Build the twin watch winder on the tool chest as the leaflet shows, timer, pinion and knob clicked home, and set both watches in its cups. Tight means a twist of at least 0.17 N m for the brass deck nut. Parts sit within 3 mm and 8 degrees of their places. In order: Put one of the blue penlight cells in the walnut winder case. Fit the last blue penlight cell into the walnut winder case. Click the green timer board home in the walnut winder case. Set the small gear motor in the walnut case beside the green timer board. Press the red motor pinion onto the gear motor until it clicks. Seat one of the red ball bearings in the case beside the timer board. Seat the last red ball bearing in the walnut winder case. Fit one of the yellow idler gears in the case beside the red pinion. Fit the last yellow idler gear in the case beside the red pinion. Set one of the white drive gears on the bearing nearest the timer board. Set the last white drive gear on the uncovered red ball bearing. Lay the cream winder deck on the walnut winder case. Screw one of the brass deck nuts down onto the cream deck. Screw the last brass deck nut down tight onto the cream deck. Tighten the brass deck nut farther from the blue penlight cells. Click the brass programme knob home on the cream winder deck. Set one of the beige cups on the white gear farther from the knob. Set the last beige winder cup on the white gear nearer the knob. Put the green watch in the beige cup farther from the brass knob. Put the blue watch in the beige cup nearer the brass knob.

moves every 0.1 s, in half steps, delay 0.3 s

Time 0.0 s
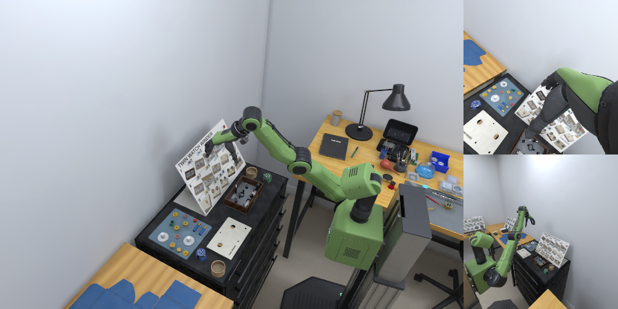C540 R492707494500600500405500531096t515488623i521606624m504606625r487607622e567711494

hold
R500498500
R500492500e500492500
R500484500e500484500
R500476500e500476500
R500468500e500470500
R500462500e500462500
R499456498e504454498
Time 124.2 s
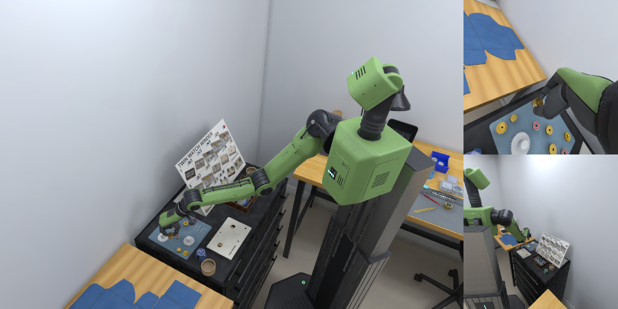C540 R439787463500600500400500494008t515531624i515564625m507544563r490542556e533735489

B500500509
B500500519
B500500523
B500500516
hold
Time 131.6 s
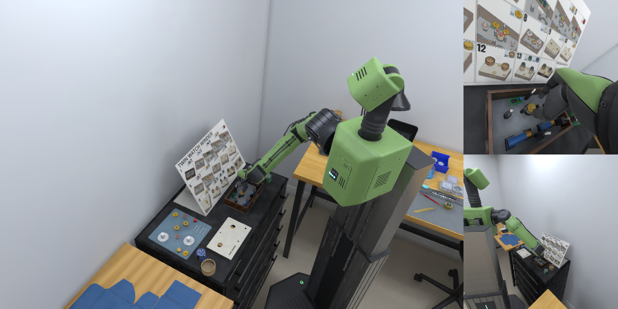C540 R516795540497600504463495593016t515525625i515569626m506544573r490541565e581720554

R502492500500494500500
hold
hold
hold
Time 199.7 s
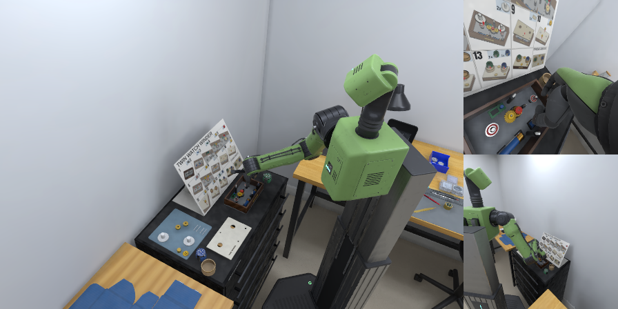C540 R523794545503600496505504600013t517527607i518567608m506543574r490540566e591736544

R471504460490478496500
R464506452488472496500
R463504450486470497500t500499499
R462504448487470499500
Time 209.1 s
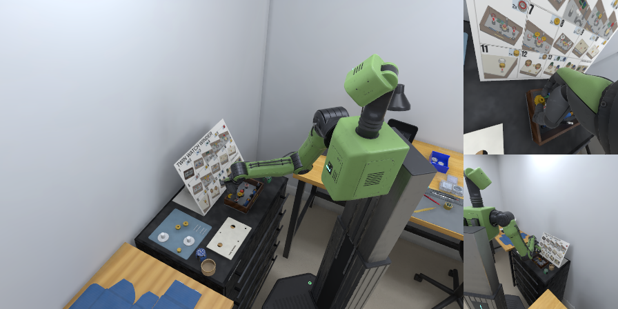C540 R505794525509597480471522593009t518530607i518563608m506545563r490543556e581743531

R539500549512532504500
R536508548512532504500
R532520543510530503500
R523532532507524501500
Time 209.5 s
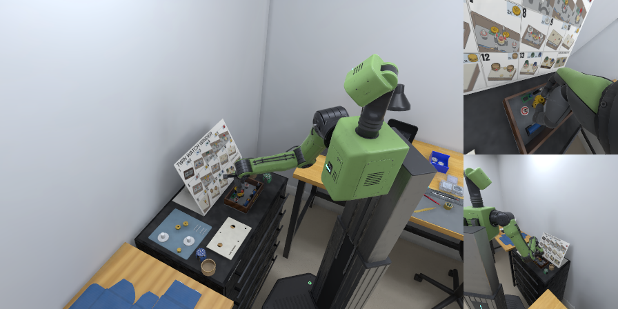C540 R512793534504599485491515598009t518530607i518563608m506545563r490543556e584741536

R514536518503516501500
R506526509500508500500
hold
hold
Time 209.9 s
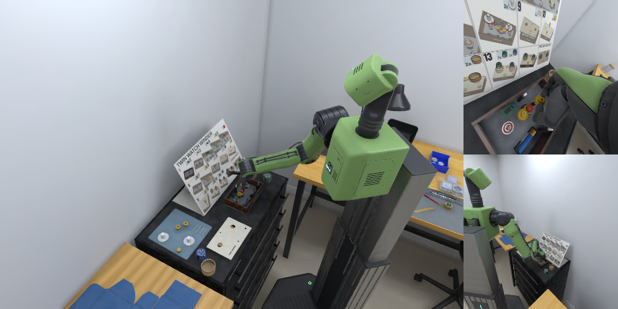C540 R519799544499600492513508599009t518530607i518563608m506545563r490543556e588739539

hold
R500506500500502500500
R502512499500506500500
R501514497498506501500
R499510498500504500500
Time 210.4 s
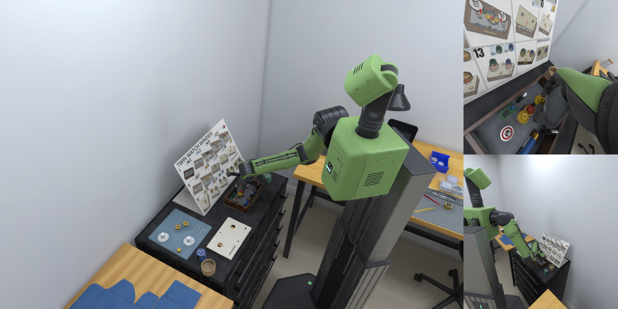C540 R519801544499600492516508598009t518530607i518563608m506545563r490543556e587739539

R500506500500502500500
hold
hold
hold
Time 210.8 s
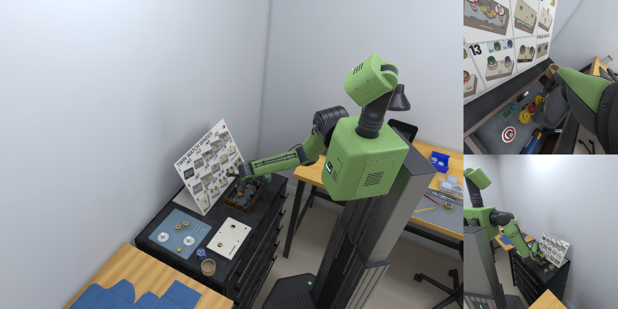C540 R519803544499600491519509598009t518530607i518563607m506545563r490543556e587740538

hold
hold
R502502499
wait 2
Rt499501499i500497499
Rt500500499i500500501
Rt500498500i500502500
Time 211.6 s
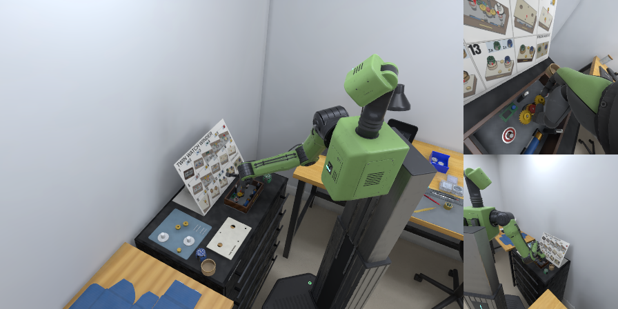C540 R519804544499600491519509598009t518530607i518563607m506545563r490543556e587740538

Rt500497501i500503500
Rt500498500
hold
hold
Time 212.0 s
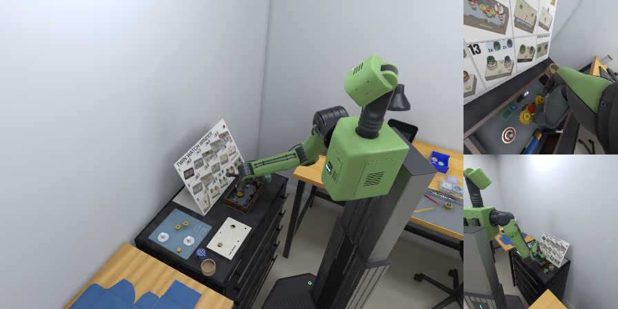C540 R519804544499600491519509598012t518528607i518564607m506545563r490543556e587740538

hold
Ri499502500
hold
R501492497500498500500
R502474499502492499500
R500458500504488500500m500499502r500499501
R500450500504488500500m500499505r500499505
R499460498504492500500m500498507
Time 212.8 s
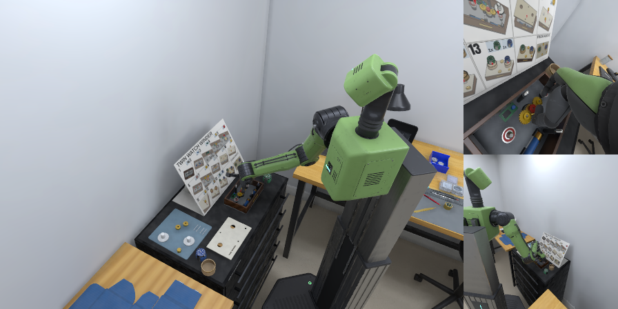C540 R519802544499600491518509598014t518527606i517567607m506545563r490543556e588739539

R499480498502496499500m500499507r500499505
Rm500500506r500499505
Rr500499504
Rr500499503
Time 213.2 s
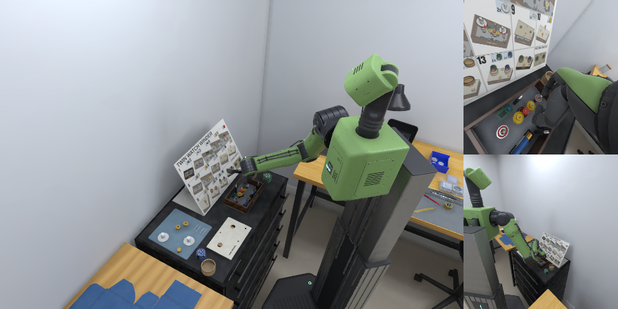C540 R520794544499600494511506599013t518527606i517567607m506544568r490542560e589738542

hold
R500500500i500500501
Rt500498504i499503506
Rt500488514i497515515
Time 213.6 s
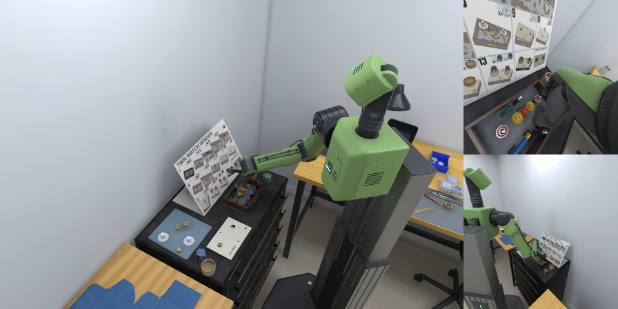C540 R519794544500600494510506599013t518527606i517567608m506544574r490540566e588737542

Rt500475517i498529516
Rt499467512i499533509
Rt500474504
Rt498486500
Rt498494499
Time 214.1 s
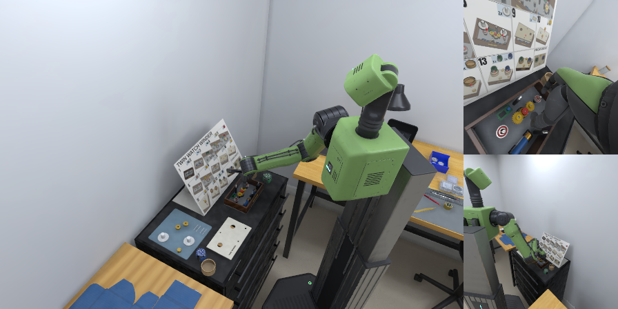C540 R519794544500600494510506599052t518503624i514596625m506544574r490540566e588737542

hold
hold
hold
hold
hold
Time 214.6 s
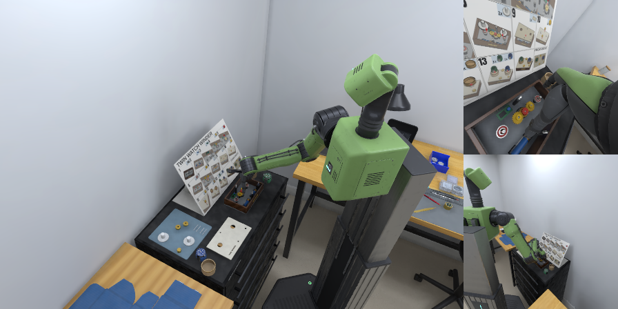C540 R519794544500600494510506599071t515488623i515605624m506544574r490540566e588737542

R495486493500492500500t500508502i500491502
R489472483499482498500t500516502i500483502
R482472471495476498500t500515501i500484501
R477482460491472495500t499511500i500489500
R472492453489468494500t499508499i500490499
R470500452488468496500t500511500i500489500
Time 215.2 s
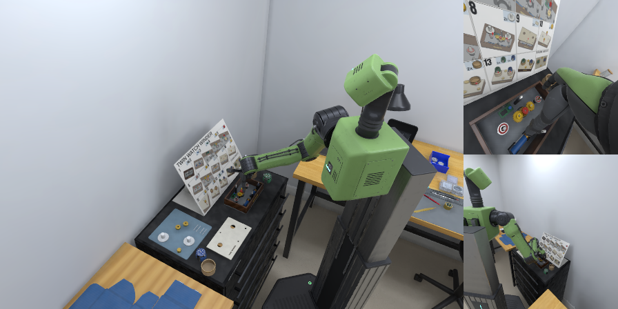C540 R518790542501600493502507600054t515499625i515592626m506544574r490540566e588737542

R469504450488468496500t500511500i500488500
R469504450488468496500t500511500i500488500
R467504449488468498500t500509500i500495500
R467504451491468499500t500509500i500495500
